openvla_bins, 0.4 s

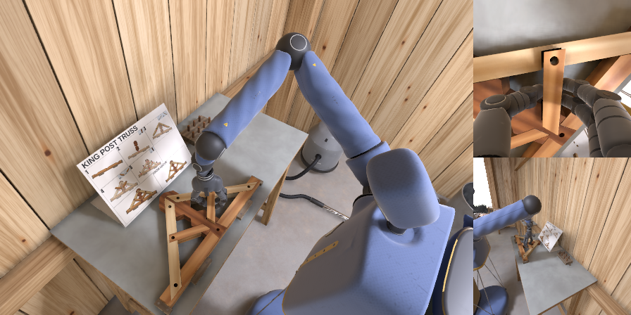R -103 180 1135, 3 65 76, 100 -5 0, 23, tips 0 -23 175, 15 22 178, -15 23 178. Base. Camera 1024, 10 -66 -74

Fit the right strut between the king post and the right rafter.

123 129 129 127 124 131 15 128 127 130 128 127 128 128 128 128 128 128 128
